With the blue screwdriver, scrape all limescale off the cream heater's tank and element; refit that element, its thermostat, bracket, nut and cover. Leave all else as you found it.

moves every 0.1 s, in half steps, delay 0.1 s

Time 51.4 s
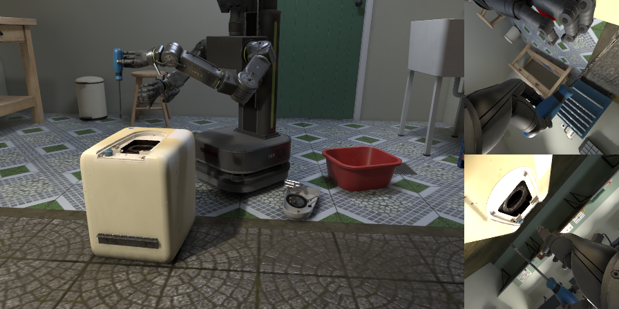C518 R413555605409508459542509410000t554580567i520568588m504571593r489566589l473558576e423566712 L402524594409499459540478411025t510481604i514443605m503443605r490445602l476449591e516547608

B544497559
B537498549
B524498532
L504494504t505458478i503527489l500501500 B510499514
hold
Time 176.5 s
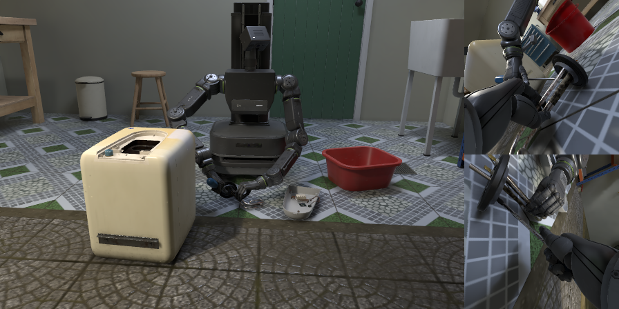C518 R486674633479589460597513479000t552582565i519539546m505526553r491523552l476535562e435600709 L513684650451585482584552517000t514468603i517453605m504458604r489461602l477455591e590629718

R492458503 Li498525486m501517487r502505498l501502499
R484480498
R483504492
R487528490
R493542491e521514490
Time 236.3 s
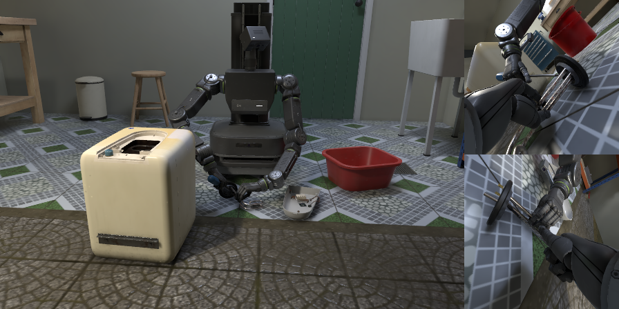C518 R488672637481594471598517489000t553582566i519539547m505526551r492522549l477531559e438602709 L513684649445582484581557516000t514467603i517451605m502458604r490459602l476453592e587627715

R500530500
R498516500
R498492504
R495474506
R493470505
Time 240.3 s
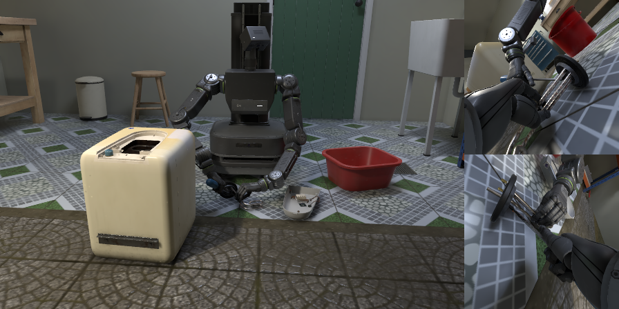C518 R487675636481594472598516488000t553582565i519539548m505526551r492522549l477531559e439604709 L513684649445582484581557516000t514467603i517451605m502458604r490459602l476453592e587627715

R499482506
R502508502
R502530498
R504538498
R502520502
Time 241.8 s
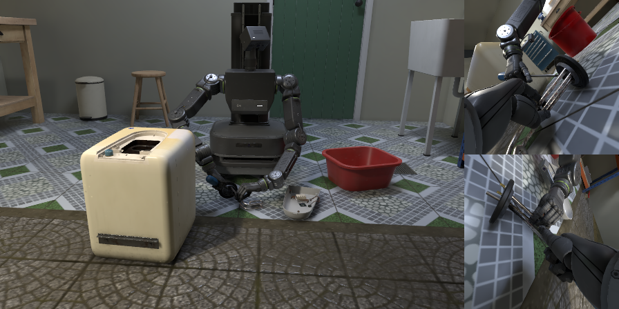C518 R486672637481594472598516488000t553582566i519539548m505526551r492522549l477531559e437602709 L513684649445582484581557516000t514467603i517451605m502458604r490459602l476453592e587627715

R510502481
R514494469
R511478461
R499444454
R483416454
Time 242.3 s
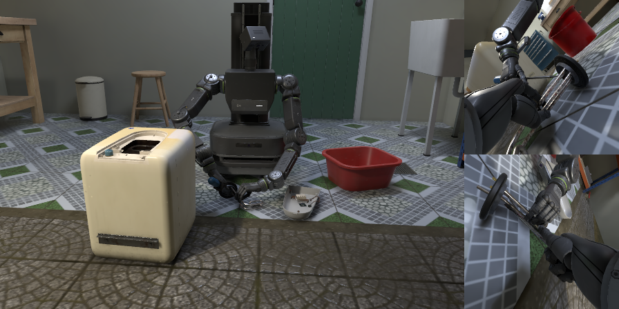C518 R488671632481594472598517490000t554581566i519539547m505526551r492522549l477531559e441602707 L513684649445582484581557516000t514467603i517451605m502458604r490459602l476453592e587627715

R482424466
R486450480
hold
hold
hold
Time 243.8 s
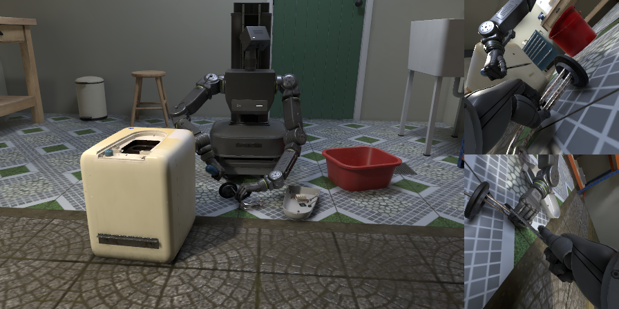C518 R487654627482594472598516488000t554581566i519539547m505526551r492521549l477531559e439596704 L513684649445582484581557516000t514467603i517451606m502458604r490459602l476453592e587627715

R562416505495532473500
R566426506494536469500
R568432506494538469500
R564438505492540467500 L504508504
R560444507492540467500 L502490502
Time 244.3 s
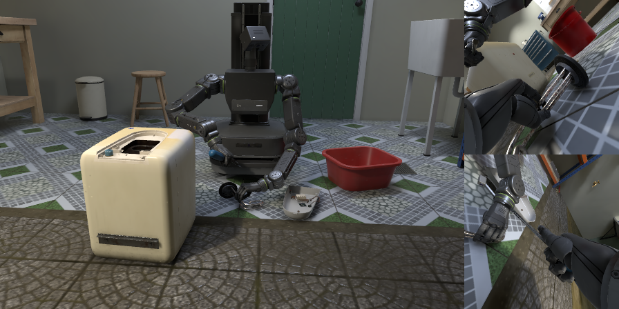C518 R498639628492595471594498467000t554581566i519539547m505526551r492521549l477531559e435591705 L513684649445582484581557516000t514467603i517451606m502458604r490459602l476453592e587627715

R556452506492540467500 L500468500500500500500
R547460507492540467500 L504442500494504499500
R541468509492540467500 L510422501488508497500e563486495
R533476510492538467500 L523424507479516494500t505460473i499521489r500502499l500502499e569482496
R525488511492538469500 L533440510471522491500e563482495
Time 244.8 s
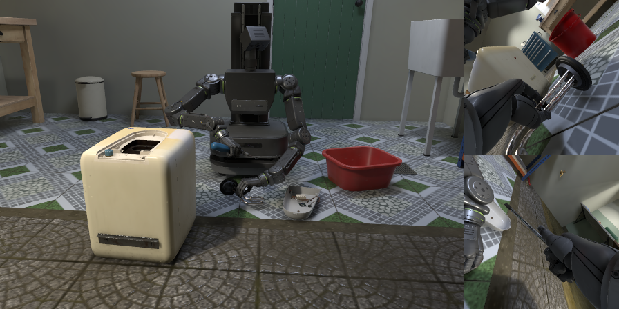C518 R508630629504594467579477443000t554581566i519539547m505526551r492521549l477531559e434595707 L514676649446583483582556512000t514469604i517454605m502459604r490461601l477455592e593627715

R517500510492540469500 L539454511465526490500e555482498
R509510511492540469500 L541460511461528487500
R501520510492540467500 L543464511459528487500
R491530511492540467500 L543466509459528487500
R483542510492540469500 L541468509459528487500
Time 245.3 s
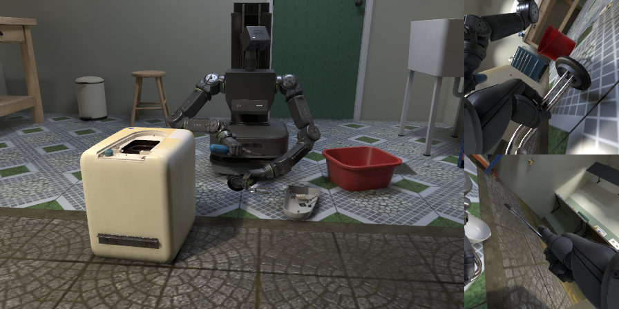C518 R511631630514590460555459427000t554581566i519539547m505526551r492521549l477531559e436606713 L522668651449581471586548485000t515469604i517454605m502459604r490462601l476455591e604623715

R477550511492540469500 L540468507459528485500
R468560512492540469500 L536468506459528485500
R462566512492542469500 L536470504459528485500
R458574513492542469500e546580588 L532470504459528485500
R454580513491542471500e558576591 L530472503459528485500
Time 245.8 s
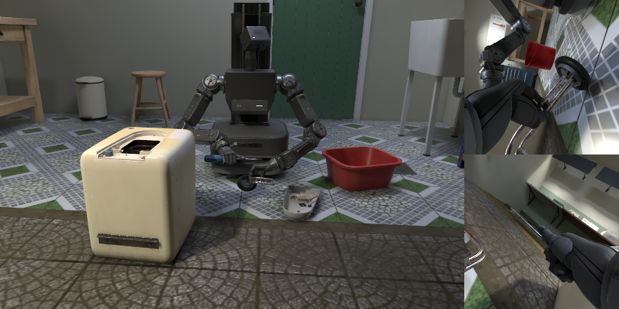C518 R506641632522584451524446419000t554581566i519539547m505526551r492521549l477531559e441622727 L529662651451576458585532457000t515469604i517454605m502459604r490462601l476455591e612620715

R450586514493540471500e570572593 L526472503459528487500t505460472m502510494r501501500
R450586514493538473500e574562587 L524474503459526487500l500500501
R462566512494528479500e559544563 L520474502459526487500
L518476500459526485500
R491516505498508496500 L514476500459526485500l500503499
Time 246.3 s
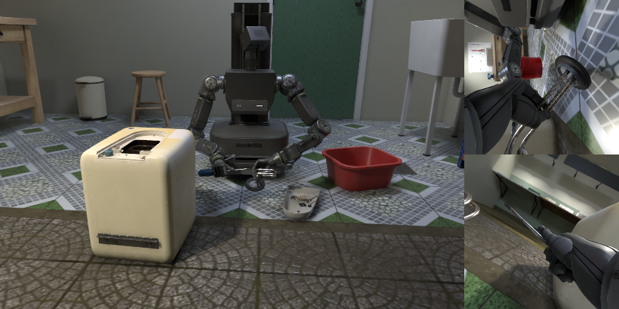C518 R498656634524577442494441419000t554581566i519539547m505526551r492521549l477531559e452634743 L534657651449568447577509437000t515468604i517454605m503459604r490461601l476455592e618617715

L510478499459526485500
L506478499457526485500e513482491
L500478498457526485500e511482489
L496480498458524483500e509482489
L494480497458524483500
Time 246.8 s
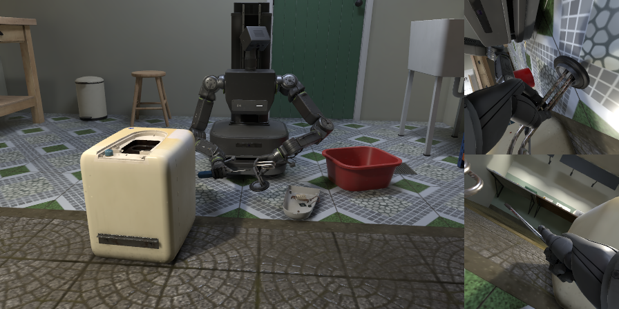C518 R497657634524577441491441420000t554581566i519539547m505526551r492521549l477531559e454636745 L535653651445557439565482426000t515468603i517454605m503459604r490462601l476457592e621614714

L490480499458524483500
L488480497457524485500
L484482498457524485500
L480482496458524483500t504460472i499522489r499500500l502501500
L476482495458522483500
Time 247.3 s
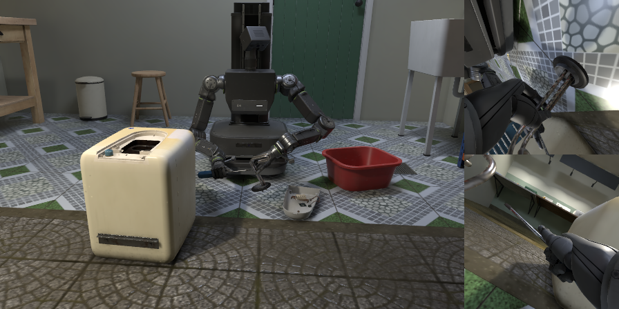C518 R497657634524577441491441420000t554581566i519539547m505526551r492521549l477531559e454636745 L533649650440544433549454426000t516468603i517453605m503459604r490462601l476457592e622612713

L474482495458522483500
L472480495456522483500
L470480495456522483500
L468480494456522481500t503460471r501504498l500501500
L466480494456522481500
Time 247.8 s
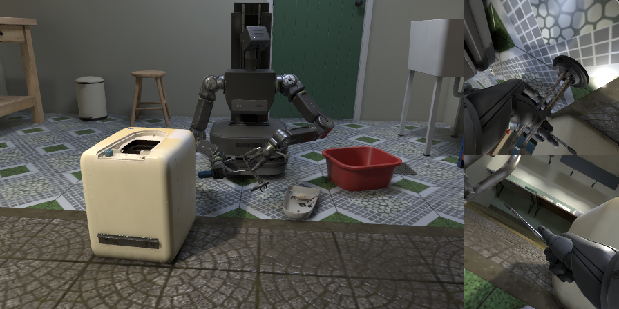C518 R497657634524577441491441420000t554581566i519539547m505526551r492521549l477531559e454636745 L527646649434532431532430437000t516468603i518453605m503459604r489462601l477457592e620610710

L464478494456520481500
L464480496458520483500
L474484497469514486500
hold
hold
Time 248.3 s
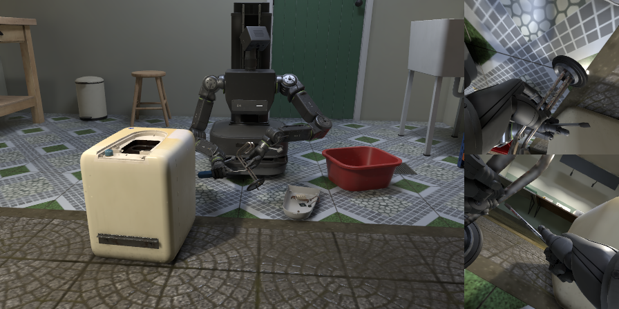C518 R497657634524577441491441420000t554581566i519539547m505526551r492521549l477531559e454636745 L521642648429521433517413454000t516468603i518453605m503459604r490463601l477457592e617610707

hold
L500496500498500500500
hold
hold
L500498502
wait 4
Re481490488
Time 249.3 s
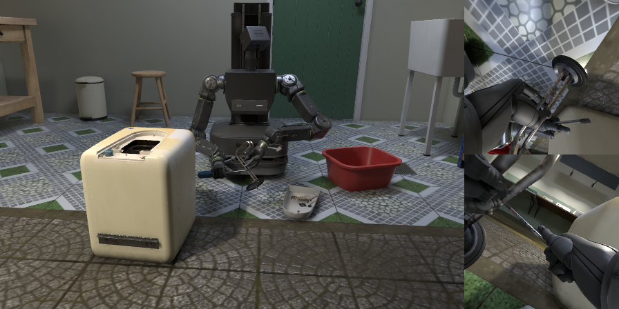C518 R497657634524577441491441420000t554581566i519539547m505526551r492521549l477531559e454636745 L521642648429520433516412456000t516468603i518453605m503459604r490463601l477457592e616610707

R500498500e461478475
Re442466463
Re435458454
Re433452450
R488526501502502500500e454464462 L504498498508496503500
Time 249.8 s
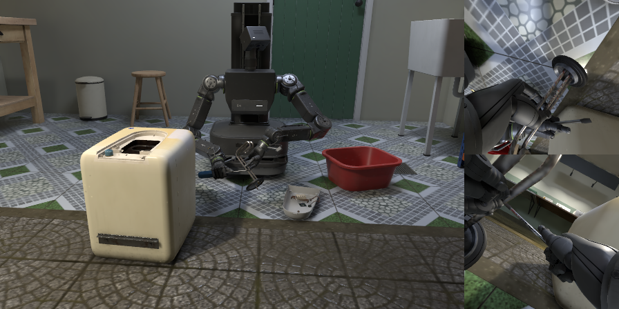C518 R497657634524577441491441420000t554581566i519539547m505526551r492521549l477531559e447632741 L521642648429520433516412456000t516468603i518453605m503459604r490463601l477457592e616610707

R474566501502506500500e487490488 L510500497519488506500
R462604502504508500500e521514510 L517500494531480510500
R456624501504510500500e546530521 L519500492539474511500
R461622504504508500500e558532519 L519500492541472513500t502460471m501510495r501501500l501503499
R473610505504506500500e561530513 L519500492543472513500
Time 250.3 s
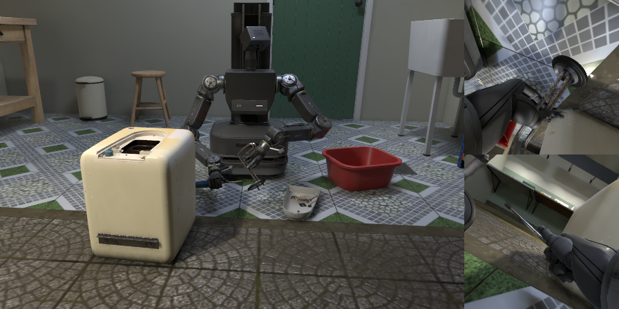C518 R492672634521578441488442420000t554581566i519539547m505526551r492521549l477531559e445630739 L523643647434528430525421445000t516468603i518453605m503459604r490463601l477457592e617610707

R487592505e558522505 L519500492543472513500
R496578504e551516494 L521500492543474513500
R500564502 L521500492541474513500
R500550502 L521500492541474513500
R500532502 L519500490541472513500
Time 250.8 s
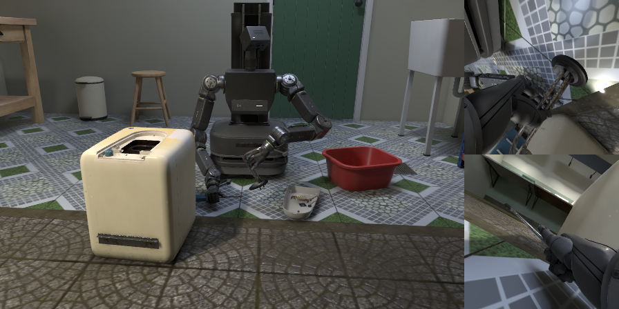C518 R489689634520578441486443419000t554581566i519539547m505526551r492521549l477531559e456634740 L527644645444543429543442431000t516468603i518453605m505458604r490463601l477459592e616610707

L521500490543472513500i498522490m500511494l502502499
L521502490543472513500
R500504502 L521502490543472513500
L519502490543472513500
L519500490543472513500t501460470i498523488m502509495l502502499
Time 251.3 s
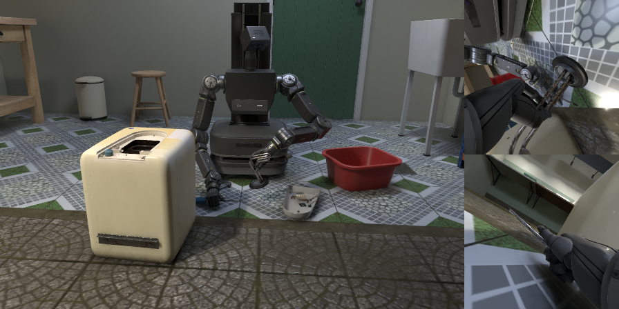C518 R489692634519579442487443419000t554581566i519539547m505525551r492521548l477531559e458634738 L532645643452558434560467427000t516468603i518453606m503459604r490463601l477459592e616610707

L521500490543472513500
L521500490543474513500
L521502490543474513500
L521502488543474513500i498521489m502508496l502501499
L521500488543472513500
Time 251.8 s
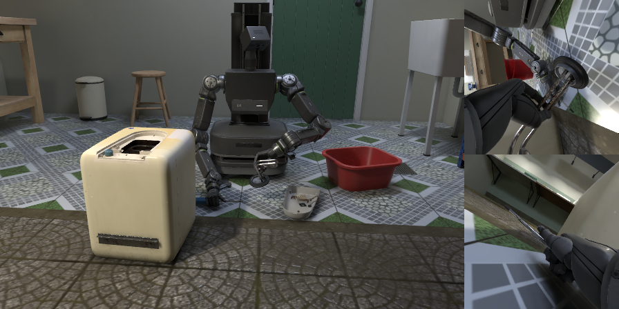C518 R489692634518580442488444418000t554581567i519539547m505525551r492521548l477531559e458635738 L536646642457571444575493434000t515468603i518453605m502459603r490463601l477458592e616611707

L521500488543472513500
L521500488543472513500i498520490m498512493l502502499
L521502488543472513500
L521502488543472513500
L523502489543472513500
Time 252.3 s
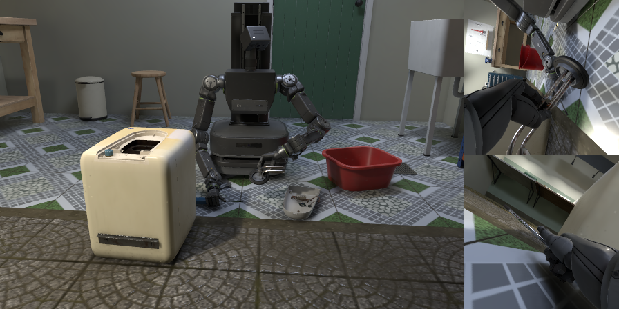C518 R489692634518580442488444418000t554581567i519539547m505525551r492521548l477531559e458635738 L540647640459581458585517450000t516468603i517453605m505458604r490463601l478457592e615611707

L523502489543472513500e498498496
L523502489543472515500e498498496
L521502488543472515500e496500496
L521502488543474515500e494500495
L523502489543474513500e494500495
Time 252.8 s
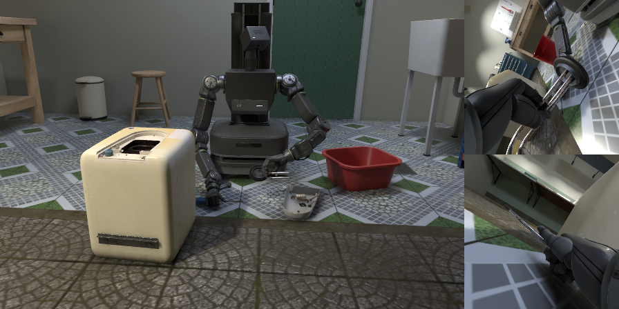C518 R489692634518580442488444418000t554581567i519539547m505525551r492521548l477531559e458635738 L544648638457587475589537474000t516468603i517453605m505458604r490462601l478457592e614611707

L523502489543474513500e494500495
L524502487543472513500e494502497
L524504487545472513500e494500497
L524504487545472513500e496500498
L523504489543472513500e498500498
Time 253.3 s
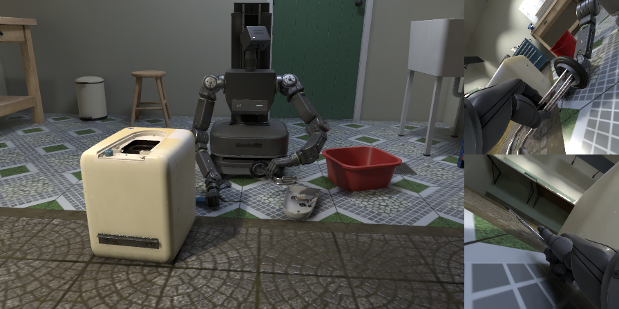C518 R489692634518580442488444418000t554581567i519539547m505525551r492521548l477531559e458635738 L549650636452587492588548503000t515468603i517453605m505458604r490462601l478457592e613611706

L523504489543472513500e498500498
L523506489543472513500e498500500
L525506489543472513500
L523504489543472515500
L521504490535478512500
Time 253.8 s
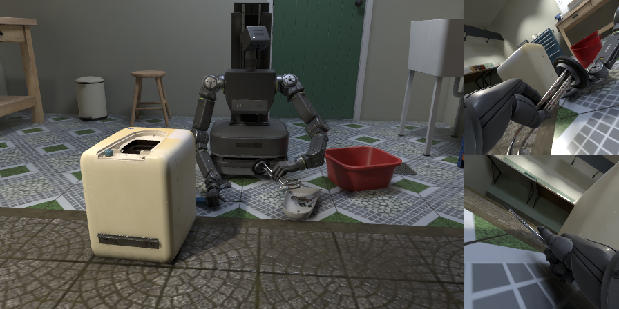C518 R489692634518580442488444418000t554581567i519539547m505525551r492521548l477531559e458635738 L553651634445583507580550533000t515468603i517453605m505458604r490463601l478457592e613612706

L513502493523486509500
hold
hold
hold
hold
hold
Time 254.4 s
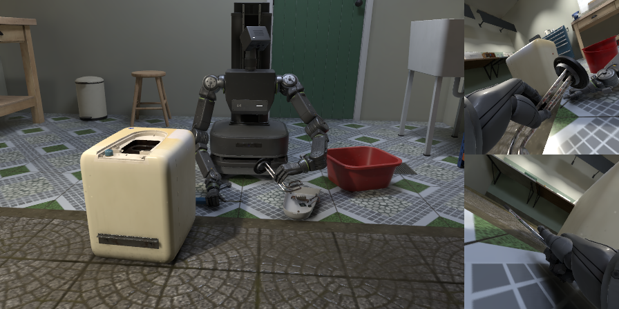C518 R489692634518580442488444418000t554581567i519539547m505525551r492521548l477531559e458635738 L555652634440579513574549545000t515468603i517453605m505458604r490463601l478457592e612612706

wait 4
Ri500499497m499502500r499502500l500501499 Lt502459470i499520491m500513493r500503498l502501499
Ri500498512m499508518r499509517l499507506
Ri499509530m499525534r498525532l498515511
Ri500519536m499535532r498534532l498516511 Lm501509495l502500500
Ri500525527m500531521r498534521l498514508 Lm502508496
Rm500517508r499520508
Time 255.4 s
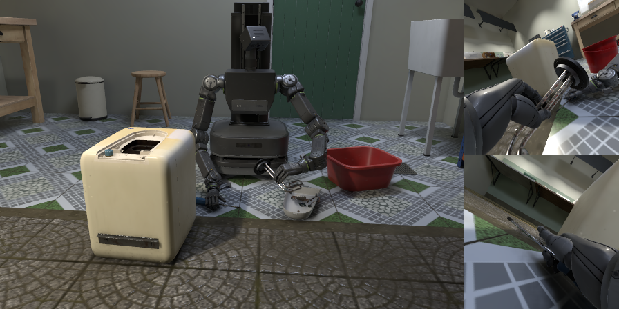C518 R489693634519579442487443419000t554581567i518548578m504551584r490547581l475545570e458635738 L555652634440579513574549545000t515468603i517453605m504458604r490463601l478456592e612612706

Ri501513505m500507503r500507502l499505502 Lm499514492l501501499
Ri501510503 Li498519491m498517490
R498494498i500502501
R497486492i500497499r500499500 Lt503459469m500512493
R496470485i500494498 Li497518492m501510495l502501500
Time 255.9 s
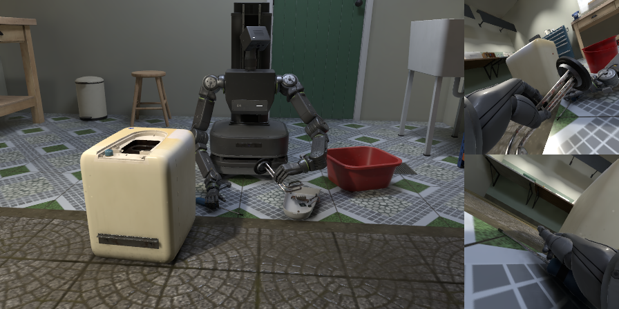C518 R489692634520579442486443419000t554581567i519565587m504562589r490559585l474552573e457634738 L555652634440579513574549545000t515468603i520453605m503459604r489462601l478455591e612612706

R494450481
R493428475i500498499 Li497517493m501509496
R491406471 Li498519491m502508496
R493408473
R496436483 Li499522490l501501499
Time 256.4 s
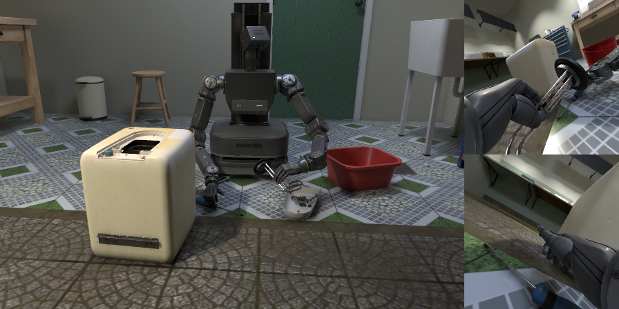C518 R488681630520579441486443419000t554581567i519560585m504562589r490558585l474552573e454634738 L555652634440579513574549545000t514468603i517452605m503458604r489462601l478456592e612612706

Lm501512494l500501499
hold
Li498520491r502504498
Li498519491m501510495
hold
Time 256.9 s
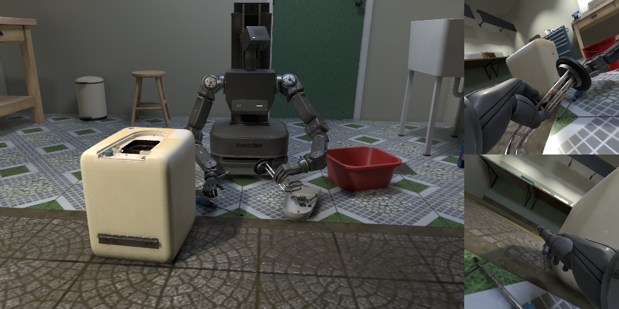C518 R488675628520579442486443419000t554581567i519560585m504562589r490558585l474552573e450631737 L555652634440579513574549545000t514468603i518453605m503458604r490462601l477455591e612612706

Lt504459469m501511494r500503498
Lm499515491
hold
Lm500512494
Lm501510495
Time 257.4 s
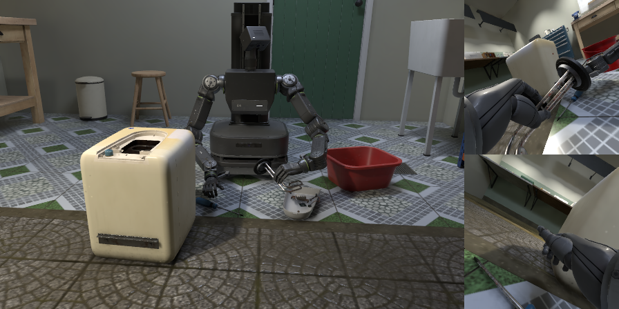C518 R488675628520579441486443419000t554581567i519560585m504562589r490558585l474552573e450631737 L555652634440579513574549545000t515468603i518453605m503458604r490462601l478455591e612612706

Rt502498501i500501502
Rt513481510i499510508m500506503r500502501
Rt512450524i499529511m500518506r500513507l500506506 Li498520491m502508496l500501500
Rt491422530i499542505m500533505r500530510l501524511
Rt455410517i499537497m499535501r500541504l501544503
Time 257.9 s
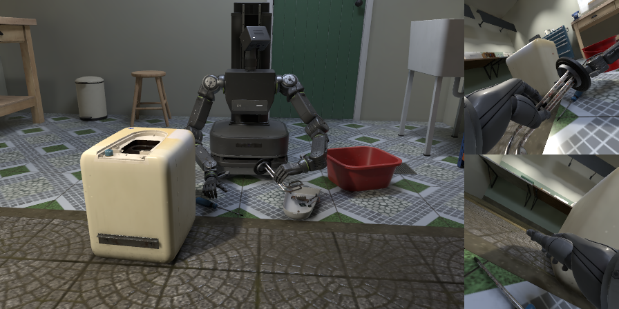C518 R488675628520579442486443419010t567553583i519578595m504573594r489565590l474555577e450631737 L555652634440579513574549545000t514468603i518453605m502457604r490461601l477455592e612612706

Rt448430500i499522494m499528497r500536497l500545491 Lt505459469i498519492m501511495
Rt462459491i499510496m499518495r500523494l501528488
Rt482484490i500504498r500513494l500511491 Li498520491m500513493l501502499
Rm500505498r500506497l500504496 Li499522490m499516491r501503499
Rl500503497
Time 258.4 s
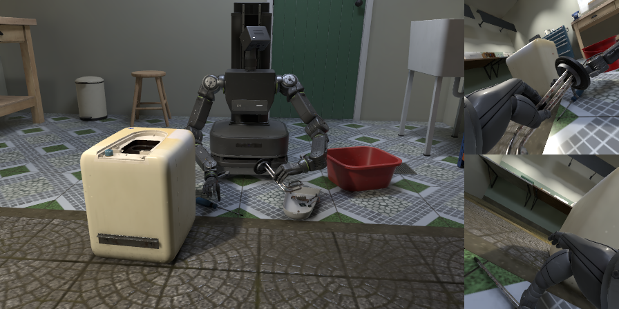C518 R488675628520579441486443419081t515470590i518610590m503609591r489609589l474603572e450631737 L555652634440579513574549545000t515467603i517452606m505457604r490462601l478455591e612612706

Lm500513493
Rt498500499l500501499 Li498521490m501511494
R502488498499498506500t500504504i500495504m500495504r500495504l501496505 Lm501510495
R509472495496494520500t500510508i500490508m500489508r500489508
R513454493494488534500t501508507i500499501m500499500r500495504e467474472 Li497519491l499500500
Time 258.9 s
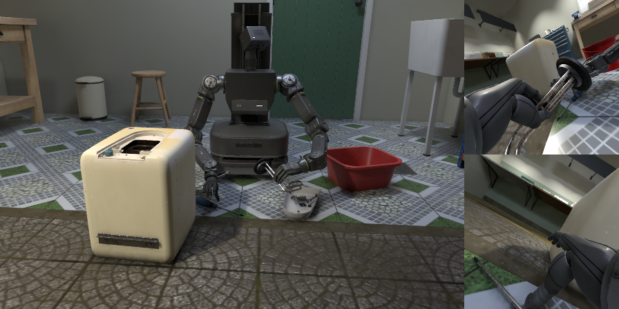C518 R488674628519579441487443419081t512471591i518608591m503609593r489609590l475604572e450631737 L555652634440579513574549545000t515468603i519453605m503458604r490462601l478455591e612612706

R517442492493484541500t500512507i500495503m500497500r500496503l501497503 Lm501512494l500501500
R517438492493482547500t500498499i500498502m500497503r500498502l501496504
R517434494494482548500t500497498m500497503r500496503 Li497518492
R517430494494482550500t500497498i500497502m500497503r500497502 Lm502509495
R515424496494482548500t500502501i500497502m500497502
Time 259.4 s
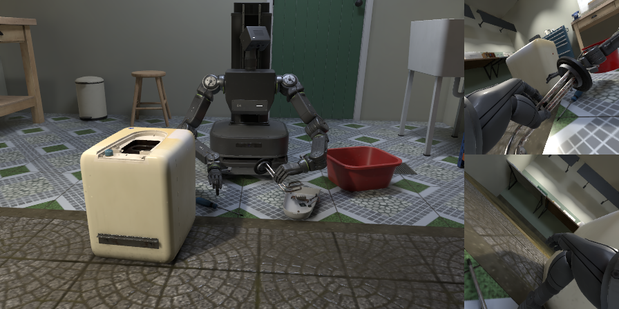C518 R490663627503579439512439422081t513476596i518602597m503602597r489601596l476598578e443626731 L555652634440579513574549545000t515468603i518452605m502458604r490462601l477455592e612612706

R512422499494482548500t500506503i500495502m500498501 Li499522489m502510495l500502499
R510420501494480548500t501521508i500488505m500493502 Li500523489m500514492
R508418503494480548500t500501501i500500501m500499501e460440461
R506416505494480548500t500508503i500497501m500497501 Li498520491m501512493
R505414507496480548500t500490496i500506498m500503500
